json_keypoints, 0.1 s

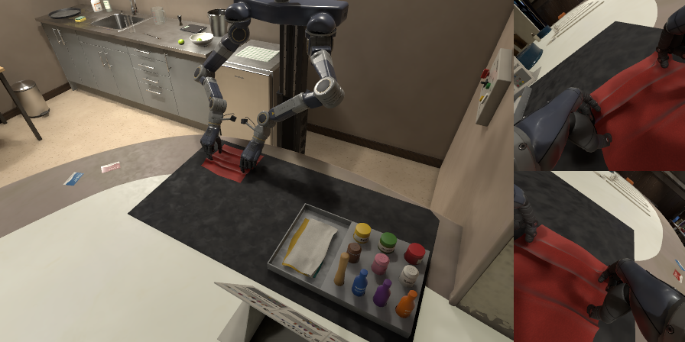R 496 -112 15, 0 13 -99, 100 -1 0, 32, tips 15 14 124, 15 79 126, 6 43 74, -10 40 66, -22 39 59. L 495 69 15, -1 -12 -99, -100 5 0, 32, tips 15 -15 124, 15 -79 125, 6 -43 74, -10 -40 66, -22 -39 60. Base. Camera 1405 709 989, -62 -40 -67, -51 86 -4
{"right": {"points": [495.5, -127.3, 133.9, 469.9, -111.8, 14.8, 522.0, -112.4, 14.9], "thumb": [14.9, 14.4, 124.3], "index": [14.6, 79.4, 125.7], "middle": [6.3, 43.4, 74.4], "ring": [-10.0, 39.9, 65.6], "little": [-21.6, 39.4, 59.4]}, "left": {"points": [496.1, 83.2, 134.1, 469.7, 70.4, 14.9, 521.2, 68.0, 14.9], "thumb": [15.2, -14.7, 124.4], "index": [15.0, -79.0, 125.4], "middle": [6.5, -43.4, 73.8], "ring": [-10.0, -40.4, 66.0], "little": [-21.7, -38.9, 59.9]}, "base": [0.0, 0.0, 0.000]}

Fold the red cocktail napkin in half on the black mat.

{"right": {"points": [495.1, -127.2, 128.4, 469.3, -111.7, 9.4, 521.5, -112.3, 9.4], "thumb": [15.0, 14.1, 124.3], "index": [14.6, 80.1, 125.8], "middle": [6.3, 43.4, 74.5], "ring": [-10.1, 39.8, 65.1], "little": [-21.1, 39.5, 59.0]}, "left": {"points": [495.5, 83.3, 131.7, 469.0, 70.5, 12.5, 520.7, 68.0, 12.5], "thumb": [15.0, -14.5, 124.4], "index": [15.0, -78.9, 125.4], "middle": [6.5, -43.5, 73.9], "ring": [-10.0, -41.2, 65.6], "little": [-21.5, -38.8, 60.0]}, "base": [0.0, -0.1, 0.000]}
